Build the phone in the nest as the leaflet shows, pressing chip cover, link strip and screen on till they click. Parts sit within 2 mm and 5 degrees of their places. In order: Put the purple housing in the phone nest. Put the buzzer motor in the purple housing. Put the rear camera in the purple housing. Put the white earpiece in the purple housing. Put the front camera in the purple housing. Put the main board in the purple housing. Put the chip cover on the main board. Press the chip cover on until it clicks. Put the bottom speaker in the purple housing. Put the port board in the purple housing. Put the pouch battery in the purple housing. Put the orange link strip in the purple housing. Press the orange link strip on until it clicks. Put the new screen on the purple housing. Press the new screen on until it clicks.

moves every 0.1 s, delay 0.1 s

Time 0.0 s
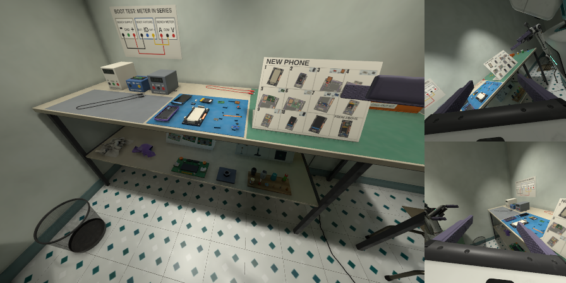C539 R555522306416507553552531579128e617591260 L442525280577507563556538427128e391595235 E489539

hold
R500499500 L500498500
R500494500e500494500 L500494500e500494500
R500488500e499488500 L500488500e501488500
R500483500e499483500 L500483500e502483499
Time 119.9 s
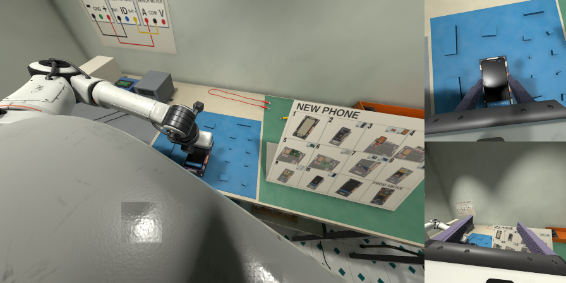C553 R593517246480507598594531516128e602587169 L487626331507594532597501475071e411551330 E535553

L500500499500500500500
hold
L500498500
L500494500
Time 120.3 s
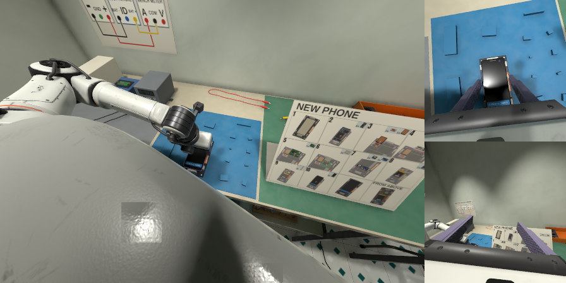C553 R593517246480507598594531516128e602587169 L487626331507594532597501475079e411551330 E535553

L500493500
hold
hold
hold
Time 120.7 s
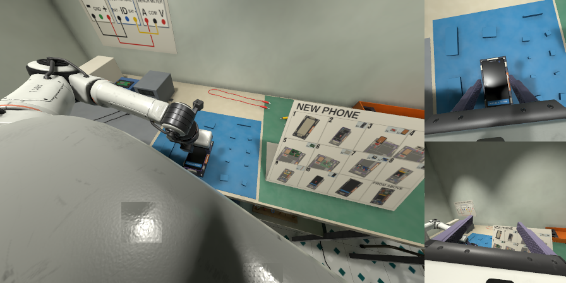C553 R593517246480507598594531516128e602587169 L487624331507594532597501475079e411550330 E535553

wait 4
L500500500500500500460
L500500500500500500460
L500500500500500500460
L500500500500500500460
L500500500500500500460
L500500500500500500461
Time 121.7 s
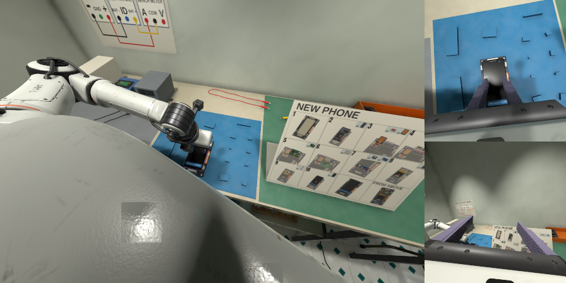C553 R593517246480507598594531516128e602587169 L487624331507594532597501475039e411550330 E535553

hold
hold
hold
hold
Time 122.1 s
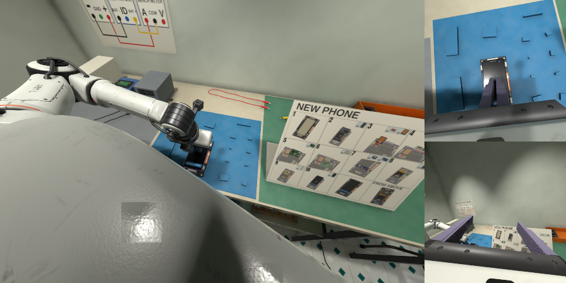C553 R593517246480507598594531516128e602587169 L487624331507594532597501475000e411550330 E535553

L500501501
L500505502
L500507502
L501506501
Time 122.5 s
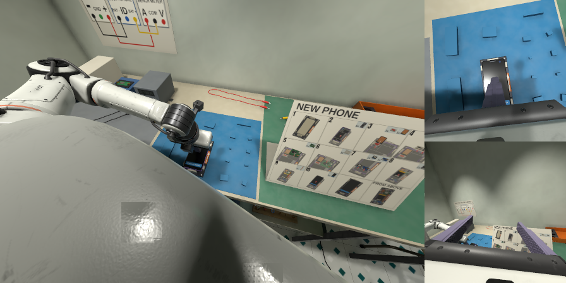C553 R593517246480507598594531516128e602587169 L487626332507594532597501475000e411551330 E535553

L501506501
L501508501
L501510501
L501513502
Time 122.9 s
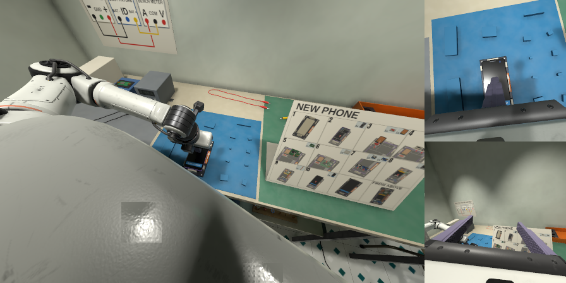C553 R593517246480507598594531516128e602587169 L488626332507594533597501475000e411551331 E535553

L501513502
L501513502
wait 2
L501511502
L501507501
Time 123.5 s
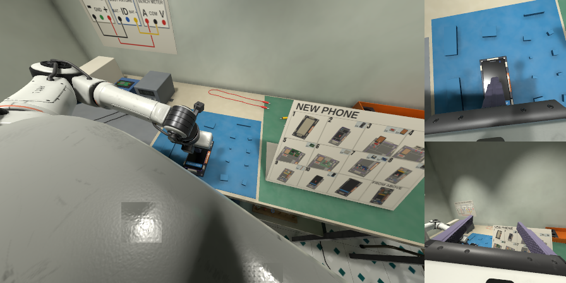C553 R593517246480507598594531516128e602587169 L488627332507594533597501475000e411552331 E535553

L500502501
L500496500
L500491500
L500489499
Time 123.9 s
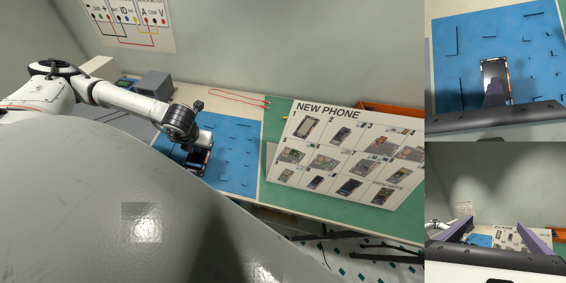C553 R593517246480507598594531516128e602587169 L487624332507594532597501475000e411551330 E535553

L500492500
hold
hold
hold
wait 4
